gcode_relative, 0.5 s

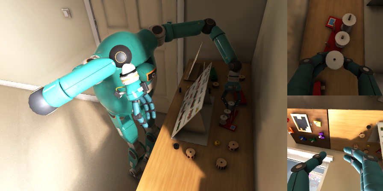R 441 -299 401, 43 -6 -90, -41 88 -25, 44, tips 0 -31 146, 12 30 147, -12 30 147. L 509 317 51, 20 -36 -91, -92 -40 -5, 17, tips 0 19 145, 12 -16 147, -12 -15 146. Base. Camera 812 -636 907, -58 52 -62, 73 67 -11

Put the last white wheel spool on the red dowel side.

T2 G91 G1 X0.1 Y-0.1 Z-15.7 A0.0 B0.0 C0.0 S1.9
